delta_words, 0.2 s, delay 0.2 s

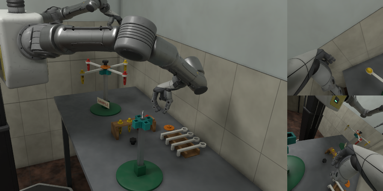R 99 479 993, -1 100 -1, -77 0 64, 16, tips 16 35 133, 25 67 135, 7 68 135, -10 44 70. L -163 274 1639, 0 100 0, -80 0 -60, 104, tips 9 10 133, 25 -112 135, 7 -113 135, -11 -113 131. Base. Camera 705, 2 39 92, 100 -5 0

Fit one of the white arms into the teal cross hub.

R right 50 down 73 away 88 cw 15 tipright 1 open 7t500496501i500503500m500503500r500500502 L right 0 tipaway 0 B500500500
